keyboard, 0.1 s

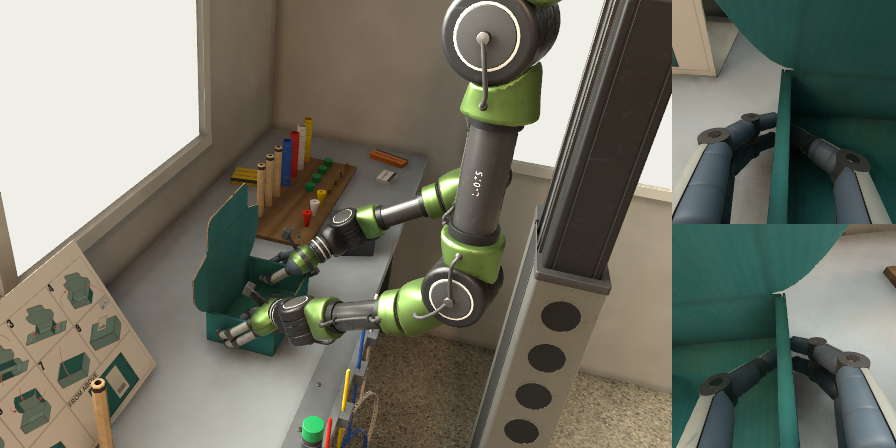R -92 888 1244, -76 61 22, 27 -1 96, 5, tips 0 -9 142, 12 13 145, -12 13 144. L -151 887 1031, -78 60 20, 27 3 96, 5, tips 0 9 142, 12 -13 145, -12 -12 145. Base. Camera 920, 4 51 86, 100 -9 0

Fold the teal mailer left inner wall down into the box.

R> x2 thumb 0 -3 1 index 0 3 1 middle 0 3 1 L> x1 thumb 0 3 1 index 0 -3 1 middle 0 -3 1
